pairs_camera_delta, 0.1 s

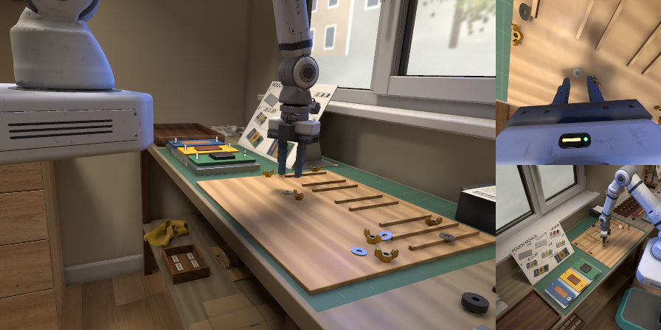R 99 13 803, -5 97 25, 82 18 -54, 32. Base. Camera 270, 5 -97 -24

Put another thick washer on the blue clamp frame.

position x=-1 y=+12 z=+4 rotation rx=-0.1 ry=+0.0 rz=+0.0 | base forward=+0 left=+0 turn_left=+0.0
